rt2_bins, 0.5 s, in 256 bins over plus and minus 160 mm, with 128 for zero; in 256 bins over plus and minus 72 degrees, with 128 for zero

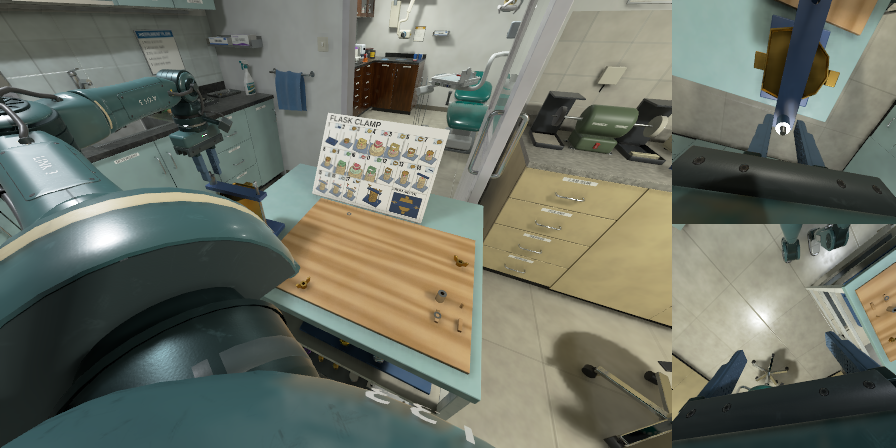R 384 -244 326, 0 0 -100, 0 100 0, 110. L 192 732 202, 1 1 -100, -87 -50 -1, 30. Base. Head 50 40. Camera 83 66 516, 49 59 -65, 77 -64 0

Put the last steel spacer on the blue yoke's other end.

0 128 128 128 128 128 128 0 173 38 129 128 128 127 185 128 128 128 128 128
